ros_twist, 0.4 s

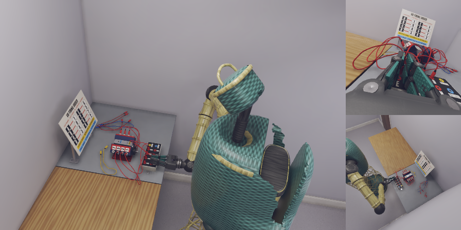R 498 -256 88, 98 21 1, 21 -98 0, 9. Base. Camera 56 934 1534, 21 -73 -65, -94 -34 8

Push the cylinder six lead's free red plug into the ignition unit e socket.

twist: {linear: {x: 0.000, y: 0.000, z: -0.018}, angular: {x: 0.00, y: 0.00, z: -0.02}}
gripper: {position: 0.000}
cmd_vel: {linear: {x: 0.000, y: 0.000}, angular: {z: 0.000}}
